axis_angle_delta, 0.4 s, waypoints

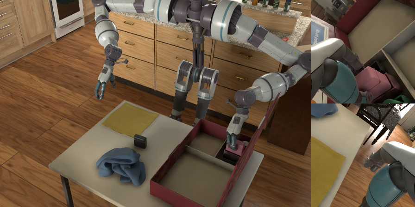R 475 -365 132, -1 0 -100, 100 -1 -1, 119, tips 21 -14 152, 30 130 154, 6 130 155. L 478 483 112, 0 21 -98, -100 2 0, 31, tips 22 -30 153, 30 -82 155, 7 -82 154. Base. Camera 1819 787 1360, -69 -41 -60, -52 86 1

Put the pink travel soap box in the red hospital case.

right position: 0.0 0.0 0.0; index: 0.0 0.0 0.0; middle: 0.0 0.0 0.0
left position: 0.1 0.1 -0.6; gripper: 1.6; thumb: 0.1 -1.3 -0.3; index: 0.0 0.9 -0.2; middle: 0.0 0.5 -0.2
base: 0.0 0.0 0.0
